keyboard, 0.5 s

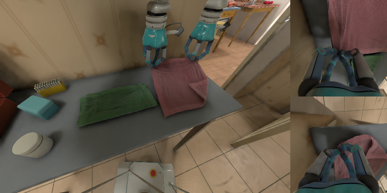R 210 213 402, -1 100 0, -48 0 -88, 2, tips 0 1 121, 13 0 121, 0 16 120, -13 0 120. L 31 214 349, 0 100 1, 87 1 -49, 0, tips 0 8 120, 13 0 119, 0 -5 119, -12 0 119. Base. Head 2 50. Camera 1074, 0 77 64, 100 0 0

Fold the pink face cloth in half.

R> a3 r106 w16 i3 q3 j1 x2 L> d1 r108 w7 i3 q3 j1 middle 0 0 -1
